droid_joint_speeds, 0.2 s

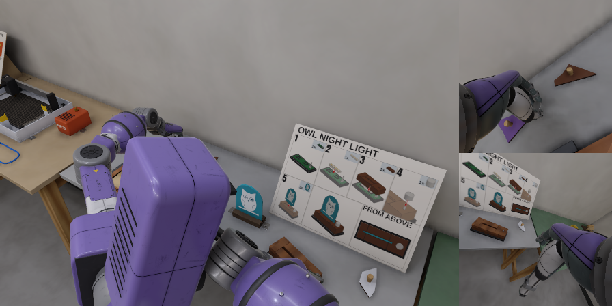R joints 155 26 -78 132 -85 100 -74, 355 -10 245, 0 0 -100, 100 0 0, 96, tips 15 -12 123, 21 106 124, 4 106 125, -13 107 122. L joints 112 101 -89 55 107 -48 -17, 317 780 44, 0 0 -100, -82 -57 0, 14, tips 15 -31 124, 24 -60 126, 6 -60 125, -10 -40 60. Torso joints 348. Base. Camera 145 -329 892, 26 74 -62, 94 -35 -2

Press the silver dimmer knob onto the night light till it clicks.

[0.01, 0.00, 0.01, -0.01, 0.01, 0.01, 0.00, 0.00, 0.000, 0.000, 0.000, 0.000, 0.000, 0.000, 0.000, 0.000, 0.000, 0.000, 0.000, 0.000, 0.41, 0.02, 0.15, 0.51, -0.51, -0.41, 0.16, 0.99, 0.000, 0.000, 0.000, 0.000, 0.000, 0.000, 0.000, 0.000, 0.000, 0.000, -0.005, -0.008, -0.004, 0.000, 0.000, 0.00]
